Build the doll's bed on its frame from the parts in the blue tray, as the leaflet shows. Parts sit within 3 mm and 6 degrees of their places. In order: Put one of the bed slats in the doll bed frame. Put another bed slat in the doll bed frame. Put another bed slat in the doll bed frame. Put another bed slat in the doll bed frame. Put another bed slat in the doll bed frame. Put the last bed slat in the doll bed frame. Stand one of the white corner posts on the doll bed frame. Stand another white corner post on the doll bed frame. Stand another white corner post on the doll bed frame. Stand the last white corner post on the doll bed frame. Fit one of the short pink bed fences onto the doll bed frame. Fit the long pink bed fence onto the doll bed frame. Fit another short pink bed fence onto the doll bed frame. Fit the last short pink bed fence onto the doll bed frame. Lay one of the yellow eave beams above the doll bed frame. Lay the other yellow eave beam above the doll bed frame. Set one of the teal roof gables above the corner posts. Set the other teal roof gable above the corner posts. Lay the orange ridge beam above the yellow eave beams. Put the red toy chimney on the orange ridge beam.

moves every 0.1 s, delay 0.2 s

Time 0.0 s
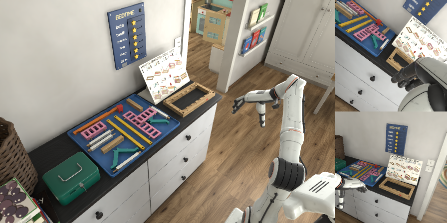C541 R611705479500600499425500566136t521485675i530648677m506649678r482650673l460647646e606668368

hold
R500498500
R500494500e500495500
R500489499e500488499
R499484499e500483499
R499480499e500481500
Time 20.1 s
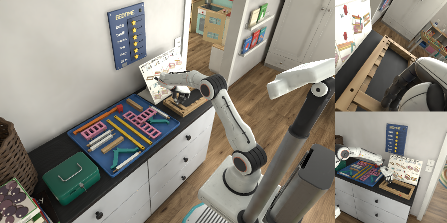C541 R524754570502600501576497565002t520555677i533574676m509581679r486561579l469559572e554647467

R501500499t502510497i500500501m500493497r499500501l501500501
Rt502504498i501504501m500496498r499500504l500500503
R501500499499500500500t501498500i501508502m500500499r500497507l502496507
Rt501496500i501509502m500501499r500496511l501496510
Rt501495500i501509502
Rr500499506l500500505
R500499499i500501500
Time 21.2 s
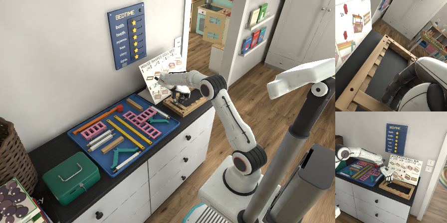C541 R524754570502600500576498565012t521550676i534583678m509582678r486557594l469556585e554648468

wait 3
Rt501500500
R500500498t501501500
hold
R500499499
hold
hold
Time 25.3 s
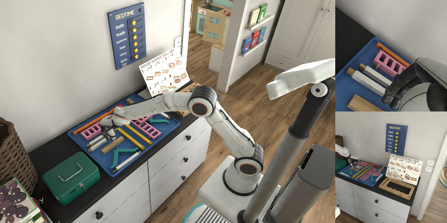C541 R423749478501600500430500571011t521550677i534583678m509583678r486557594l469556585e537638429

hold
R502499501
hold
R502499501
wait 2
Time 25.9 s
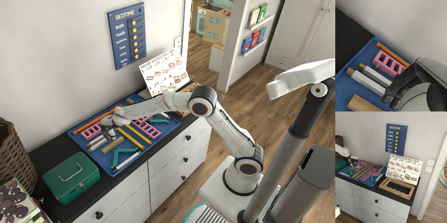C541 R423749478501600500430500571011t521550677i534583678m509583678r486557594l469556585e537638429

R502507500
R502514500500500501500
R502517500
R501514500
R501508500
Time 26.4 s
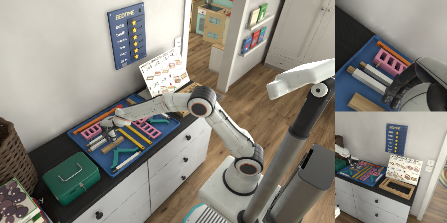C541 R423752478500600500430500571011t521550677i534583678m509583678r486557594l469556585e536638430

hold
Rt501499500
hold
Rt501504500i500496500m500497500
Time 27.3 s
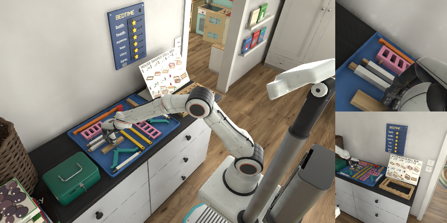C541 R423756478500600500430500571005t521553677i534577679m509581679r486557594l469556585e535640430

Rt501511496i499496498m499493497r500500496l501500496
Rr500500496l501501496
Rr500500496l501501496
Rr500501496l501501496
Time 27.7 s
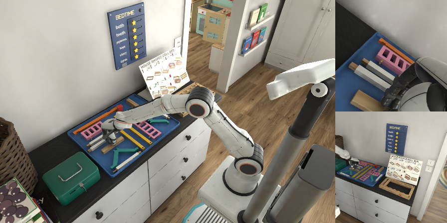C541 R423756478500600500430500571003t521554677i533576678m509581679r486557591l470556582e535640430

Rr500501496
Rr500501496l500501497
hold
R502498500r500501496l500501497
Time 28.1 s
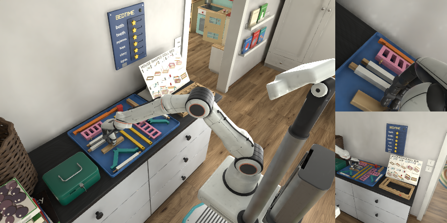C541 R423756478500600500430500571004t521554677i534576678m509581678r486557586l470557577e535640430

R502492500
R501484500r499501497l500501498
R501478500
R501477500r499502499l500501499
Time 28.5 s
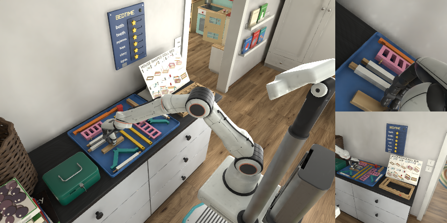C541 R423755478500600500430500571004t520554677i534576678m509581678r486558581l470558574e535639430

R501481500
R501486500
R502492500
hold
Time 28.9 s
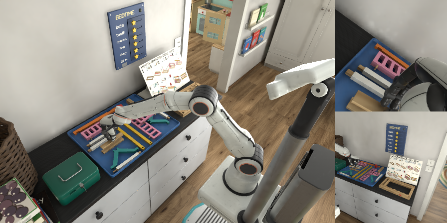C541 R423747478500600500430500571003t520554677i534576678m509581678r485560580l469560573e538637429

hold
hold
R507492507500503499500
R514487516499507498500
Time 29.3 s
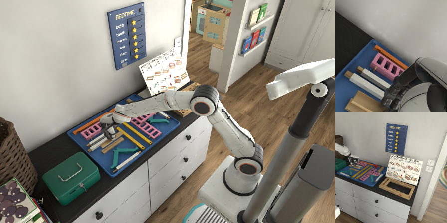C541 R423745478500600500430500571003t520554677i534576678m509581678r485560580l469560573e539636429

R523488528499512497500
R532495537499516496500
R537499542500518496500
R541501545500520496500
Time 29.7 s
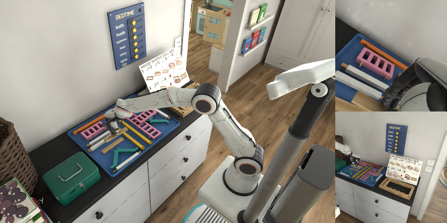C541 R430742487503600499440503580003t520554677i534576678m509581678r485560580l469560573e541635430

R540501545501520496500
R541501546501520495500
R541501546502521495500
R541501545502521496500
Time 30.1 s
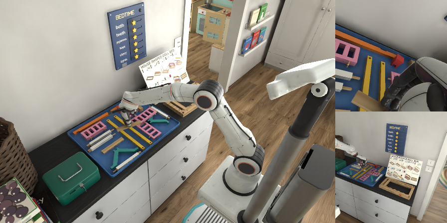C541 R447742506507600497466505594003t520554677i534576678m509581678r485560580l469560573e543635435

R542500544502520497500
R543500543502519497500
R545499543503520497500
R544498541503519498500
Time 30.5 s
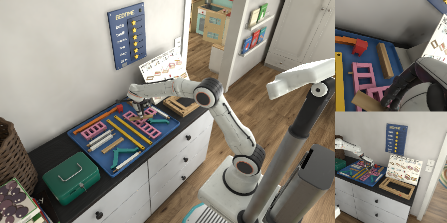C541 R465742525510599495497505600003t520554677i534576678m509581678r485560580l469560573e544637442

R546497540503519499500
R548497540503519499500
R548496537503517500500
R549496536503517501500
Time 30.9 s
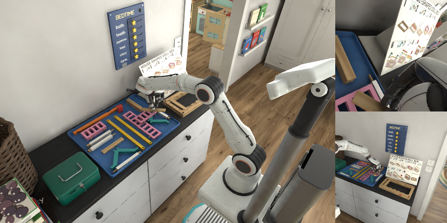C541 R484742543510599495526502597003t520554677i534576678m509581678r485560580l469560573e547639450

R550495536503518501500
R550495535503517501500
R551496535504517501500
R551496534504516502500
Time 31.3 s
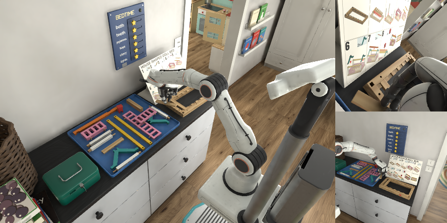C541 R505740559507600496550500586003t520554677i534576678m509581678r485560580l469560573e552640457

R549497532504516502500
R545499528504515501500
R533509520503511501500
R521519512503506500500
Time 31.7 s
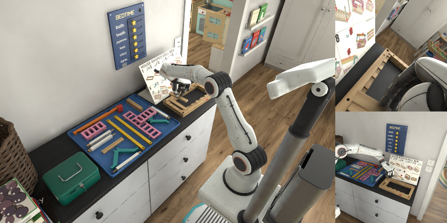C541 R526739574502600500570498571003t520554677i534576678m509581678r485560580l469560573e558642464

R510521504502503499500
R503517500
R499509499
hold
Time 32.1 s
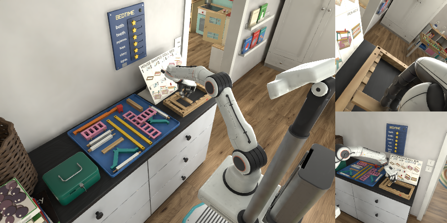C541 R534746579502600502576497565003t520554677i534576678m509581678r485560580l469560573e560645469

hold
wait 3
R500499498
R500499497
hold
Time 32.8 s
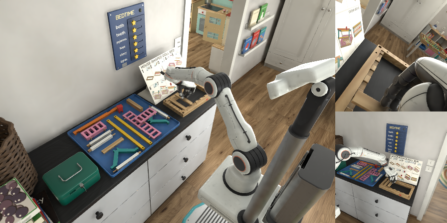C541 R534748579502600503576496565003t520554677i534576678m509581678r485560580l469560573e559646469

hold
hold
R500501499498500499500
R499503499496501498500
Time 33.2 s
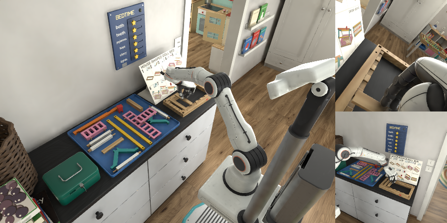C541 R533748579502600503576496565003t520554677i534576678m509581678r485560580l469560573e559646469

R498504499496501498500
R499503499497500498500
R500503499
R500503499
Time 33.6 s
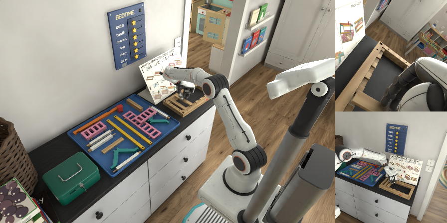C541 R533750578505600498577498564003t520554677i534576678m509581678r485560580l469560573e558649471

R501503499
R500503500
hold
R499500500
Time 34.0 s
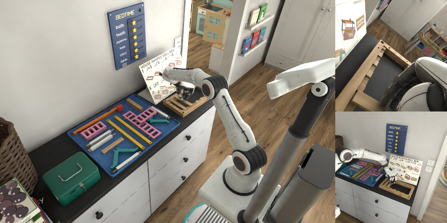C541 R533751578506600497576497565003t520554677i534576678m509581678r485560580l469560573e557651472

R499499500
R499499500501500501500
R501500500502500502500
R501501499503500503500
